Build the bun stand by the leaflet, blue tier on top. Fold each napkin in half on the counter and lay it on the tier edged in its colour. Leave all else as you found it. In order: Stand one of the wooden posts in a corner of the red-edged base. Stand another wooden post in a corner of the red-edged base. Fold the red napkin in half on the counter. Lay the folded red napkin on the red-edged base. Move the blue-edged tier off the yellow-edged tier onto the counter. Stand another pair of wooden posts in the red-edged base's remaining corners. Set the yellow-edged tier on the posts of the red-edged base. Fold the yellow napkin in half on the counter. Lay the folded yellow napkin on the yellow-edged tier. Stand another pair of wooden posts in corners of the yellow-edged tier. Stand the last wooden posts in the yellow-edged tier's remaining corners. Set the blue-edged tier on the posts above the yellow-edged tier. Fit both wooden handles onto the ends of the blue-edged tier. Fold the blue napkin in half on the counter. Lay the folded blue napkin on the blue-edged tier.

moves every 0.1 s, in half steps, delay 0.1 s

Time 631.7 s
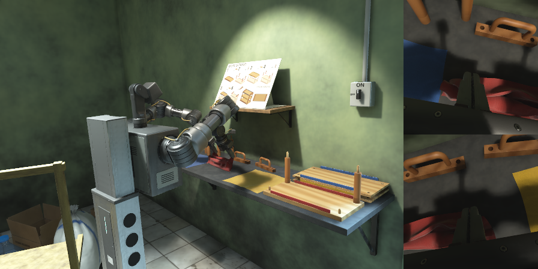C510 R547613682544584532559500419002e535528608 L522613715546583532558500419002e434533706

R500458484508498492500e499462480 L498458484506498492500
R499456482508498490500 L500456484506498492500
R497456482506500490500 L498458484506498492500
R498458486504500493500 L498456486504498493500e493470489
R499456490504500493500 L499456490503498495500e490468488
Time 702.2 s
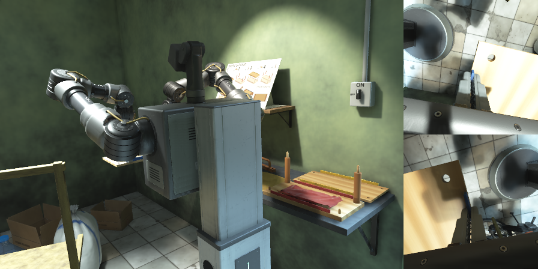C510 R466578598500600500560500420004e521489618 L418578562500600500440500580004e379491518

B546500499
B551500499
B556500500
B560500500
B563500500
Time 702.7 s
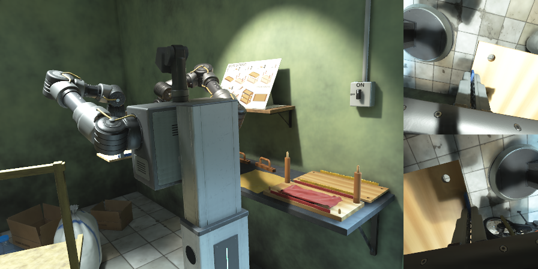C510 R450579621500600500560500420004e505489640 L402579585500600500440500580004e362491541

B566500499
B569500499
B572500499
B573500500
B575500500
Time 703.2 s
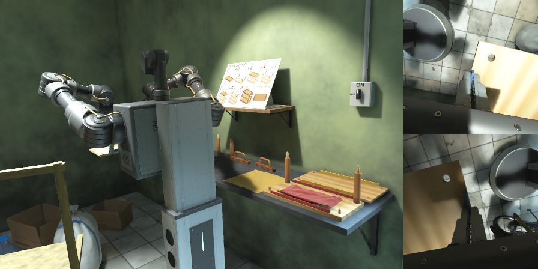C510 R428579651500600500560500420004e483489671 L381579615500600500440500580004e341491572

B574500500
B575500499
B574500499
B575500499
B573500500
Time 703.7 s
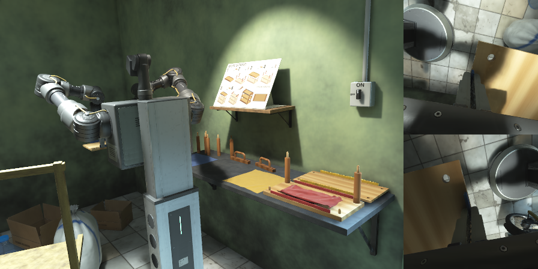C510 R403579686500600500560500420004e461489703 L356579651500600500440500580004e318491604

B572500500
B570500499
B565500499
R501496498 B562500500
B559500500
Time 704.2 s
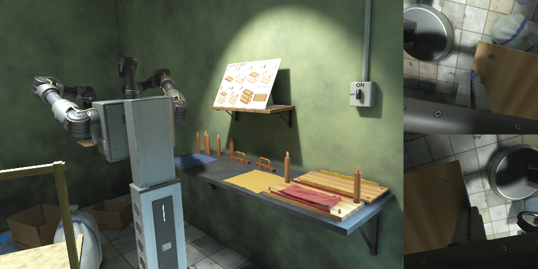C510 R385579713500600500560500420004e440489732 L337579678500600500440500580004e297491634

B555500499
B551500499
B545500500
B540500500
B535500500
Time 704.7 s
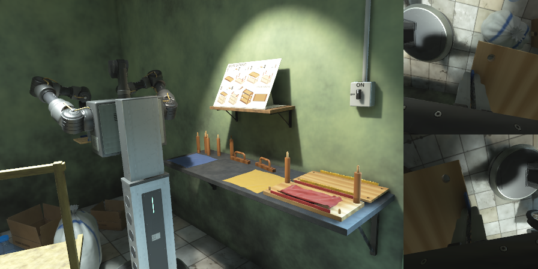C510 R368579736500600500560500420004e425489753 L321579701500600500440500580004e282491655

B530500500
B523500500
B517500500
B510500500
hold
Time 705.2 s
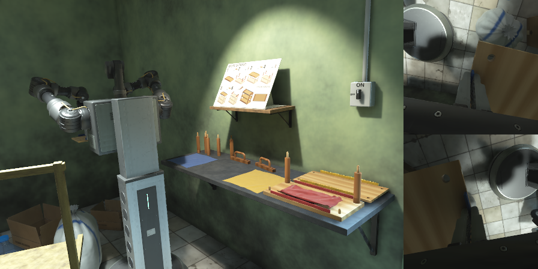C510 R363579744500600500560500420004e419489763 L315579709500600500440500580004e275491664

B501500497
B500500491
B500500484
B500500476
R502498501 L503498503 B500500470
